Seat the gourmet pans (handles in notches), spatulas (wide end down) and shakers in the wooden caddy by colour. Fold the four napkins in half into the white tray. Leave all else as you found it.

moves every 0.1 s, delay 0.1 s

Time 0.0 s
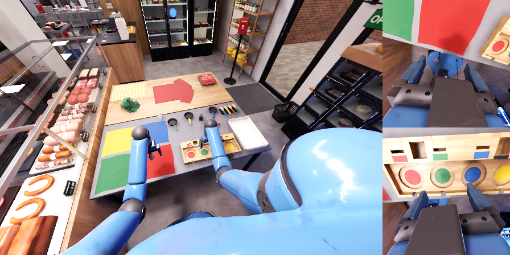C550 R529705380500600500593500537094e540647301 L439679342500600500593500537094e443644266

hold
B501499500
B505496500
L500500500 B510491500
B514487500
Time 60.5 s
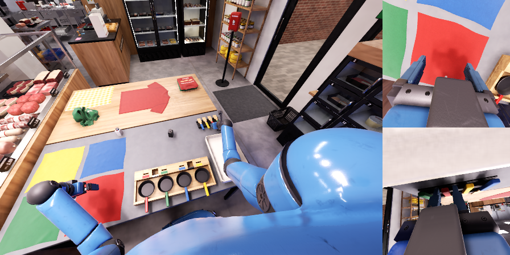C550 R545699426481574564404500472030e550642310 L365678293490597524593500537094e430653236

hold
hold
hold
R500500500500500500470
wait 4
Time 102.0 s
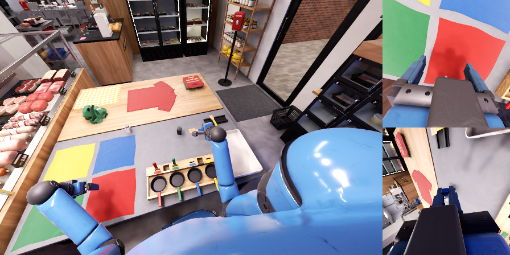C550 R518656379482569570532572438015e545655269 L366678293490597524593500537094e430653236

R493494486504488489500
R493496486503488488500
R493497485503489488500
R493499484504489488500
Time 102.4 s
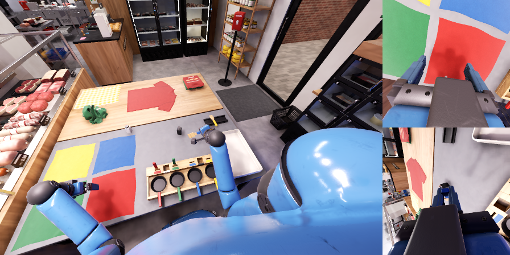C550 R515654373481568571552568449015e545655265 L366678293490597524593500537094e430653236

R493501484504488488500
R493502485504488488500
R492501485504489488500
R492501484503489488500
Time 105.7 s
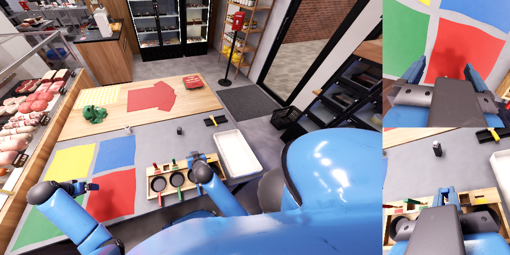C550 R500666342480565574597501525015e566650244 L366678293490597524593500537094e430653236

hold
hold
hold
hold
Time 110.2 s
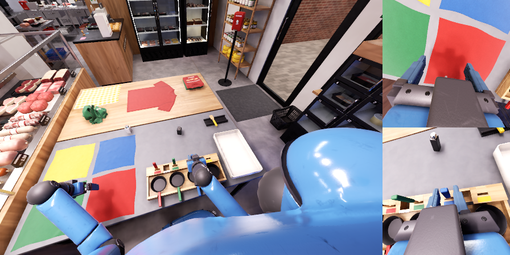C550 R501675342480565574597501525033e568649242 L366678293490597524593500537094e430653236

hold
hold
hold
hold
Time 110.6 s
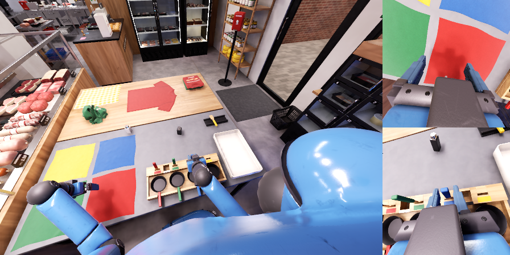C550 R501675342480565574597501525033e568649242 L366678293490597524593500537094e430653236

hold
hold
R501493495
R503486490500501500500
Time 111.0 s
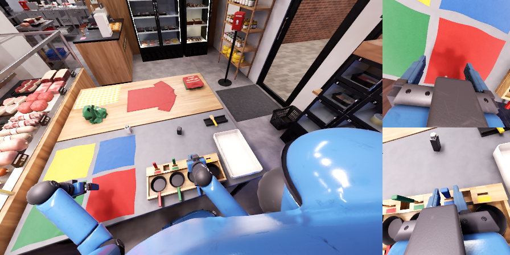C550 R501674341480565574597501525033e568649242 L366678293490597524593500537094e430653236

R505480487499502502500
R508477488499504504500
R509481497498506506500
R509489507497509509500
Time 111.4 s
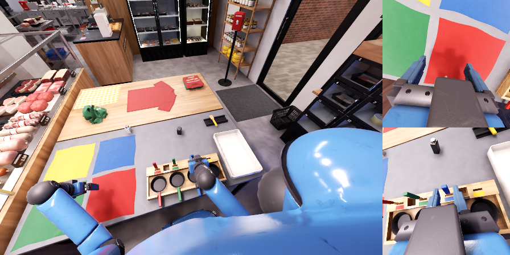C550 R503666337480565574598505521033e571648241 L365678293490597524593500537094e430653236

R508494514497511511500
R509496516496511512500
R510497517496511513500
R509496517497512513500
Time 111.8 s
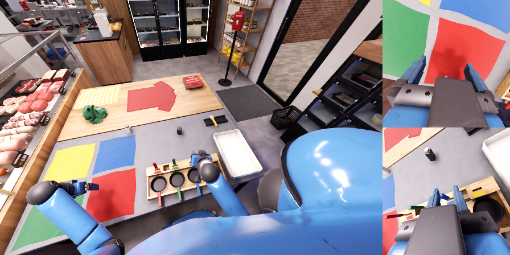C550 R507663343481566573597523505033e566649239 L366678293490597524593500537094e430653236

R509497517496512512500
R509497517496512512500
R509497517496512512500
R509497517496512512500
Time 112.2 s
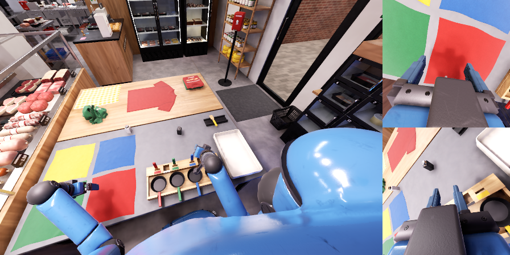C550 R511662350482566572590541485033e558651242 L365678293490597524593500537094e430653236

R510497517496512512500
R510497517497511513500
R509497517497511513500
R509497517496512512500
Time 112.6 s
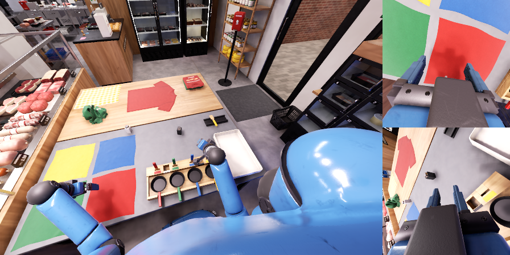C550 R515661358481567572577556468033e553653246 L366678293490597524593500537094e430653236

R509497517496512512500
R509498517496512512500
R509500517496512512500
R509502517497512512500
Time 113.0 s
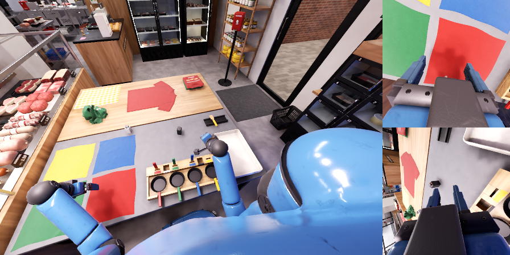C550 R519660366482568571558566451033e549654253 L366678293490597524593500537094e430653236

R509503516497512512500
R510504516496512512500
R509505517496512512500
R509505517496512512500
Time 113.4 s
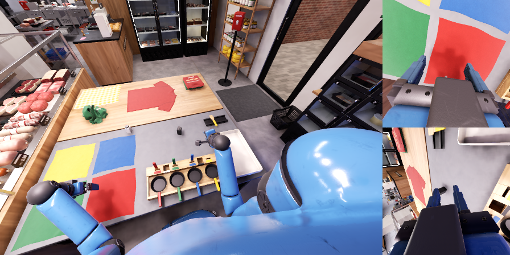C550 R523661373482569570535571439033e547655260 L366678293490597524593500537094e430653236

R509504517497512512500
R509505516497512511500
R509505516496512511500
R509504516496512512500
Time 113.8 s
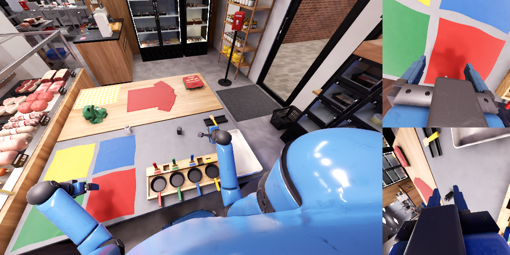C550 R527664380482570569510571431033e546655266 L366678293490597524593500537094e430653236

R510505517496513512500
R509505517496513512500
R509505516496512512500
R509504516497512512500
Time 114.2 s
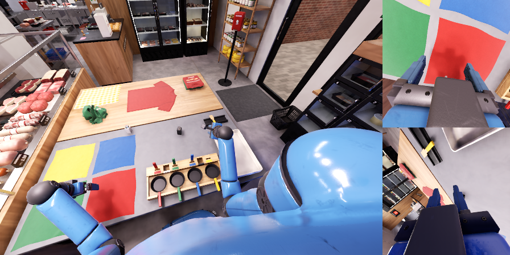C550 R531666389482571568480565427033e545654275 L366678293490597524593500537094e430653236

R509504517497512512500
R509505517496512512500
R509505517496512511500
R509506517497512511500
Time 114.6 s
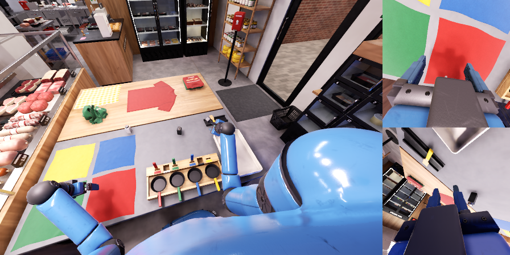C550 R535668396482572567458556429033e546653280 L366678293490597524593500537094e430653236

R509508518497512512500
R510511518496513512500
R511513518496513511500
R511513519497513511500
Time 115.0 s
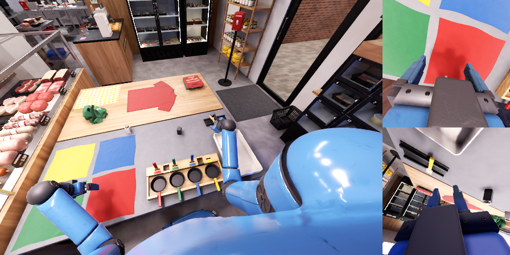C550 R539673404482572566436543436033e547652287 L366678293490597524593500537094e430653236

R511514519497513511500
R511514519496513511500
R510514519496513511500
R510514519497512511500
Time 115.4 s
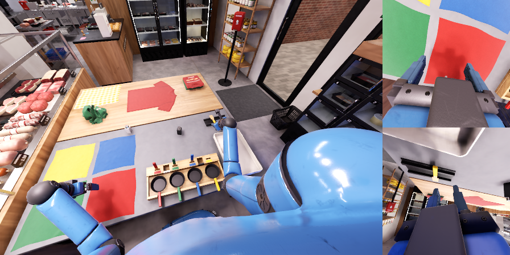C550 R544679412483573566418527449033e548650294 L366678293490597524593500537094e430653236

R511514519497512511500
R511514519496513511500
R509513518496512510500
R508511515497510509500
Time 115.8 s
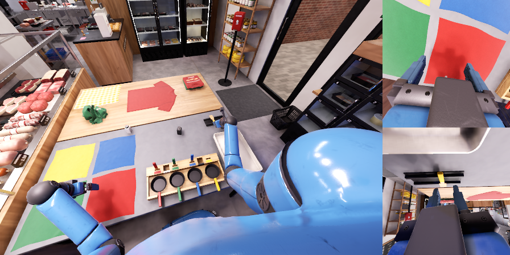C550 R548685421483574565407509464033e550646302 L365678293490597524593500537094e430653236

R506507510498507506500
R504504506499505503500
R502501503500502502500
hold
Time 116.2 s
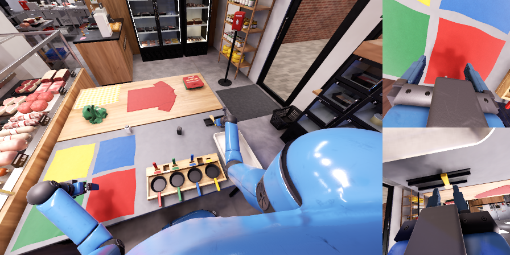C550 R550688425482574565404500474033e551643308 L366678293490597524593500537094e430653236

hold
hold
R499503501
R499507503
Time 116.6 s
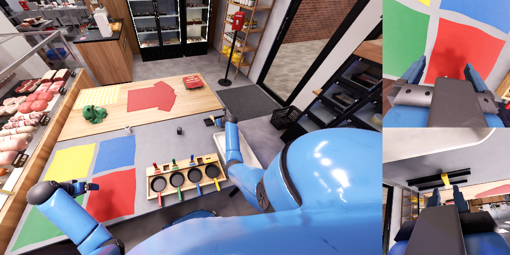C550 R551689425482574565404500473033e551643308 L366678293490597524593500537094e430653236

R498510505
R498513506
R498514506
R498514505
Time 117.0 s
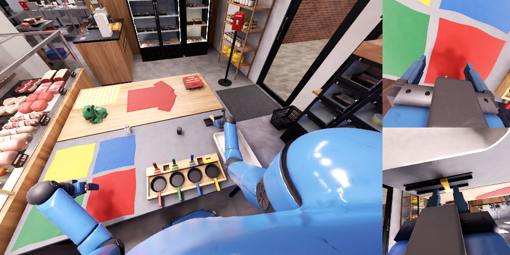C550 R550694428482574564404500473033e551642310 L366678293490597524593500537094e430653236

R499513504
R499511504
R500508503
R500506501
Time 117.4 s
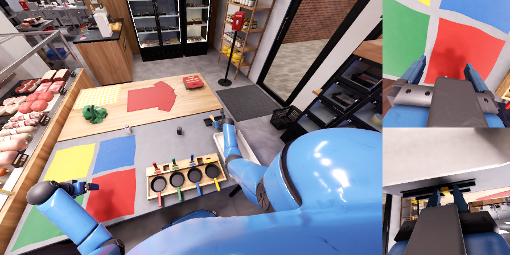C550 R549699430482574564404500473033e551640313 L366678293490597524593500537094e430653236

hold
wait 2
R500500500500500500467
hold
hold
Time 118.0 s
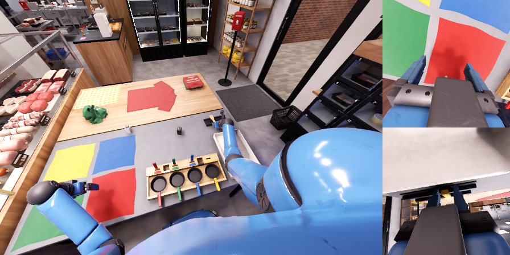C550 R549700430482574565404500473033e551640314 L366678293490597524593500537094e430653236

hold
hold
hold
hold
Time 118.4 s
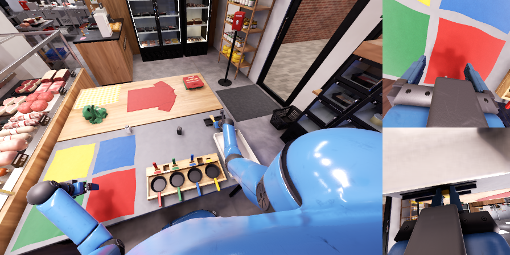C550 R549700430482574565404500473019e551639314 L366678293490597524593500537094e430653236

hold
R500499500500500500510
R500499500500500500507
hold
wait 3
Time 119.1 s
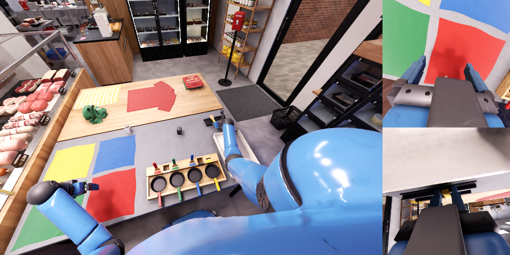C550 R549700430482574565404500473026e551639314 L366678293490597524593500537094e430653236

hold
hold
R500500499
R500499498
R500498498
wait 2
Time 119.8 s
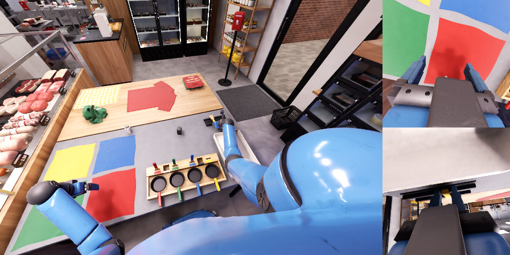C550 R549700429482574565404500473026e551640314 L366678293490597524593500537094e430653236

hold
R501500500500500500474
hold
hold
hold
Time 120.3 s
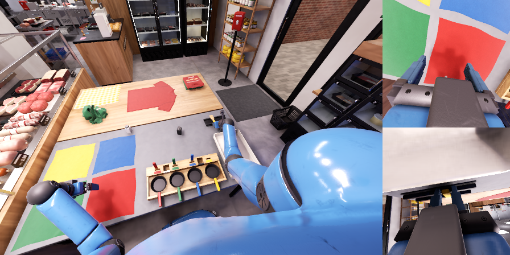C550 R549700429482574564404500473025e551640314 L366678293490597524593500537094e430653236

hold
hold
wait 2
R500492498
R500483495500499499500
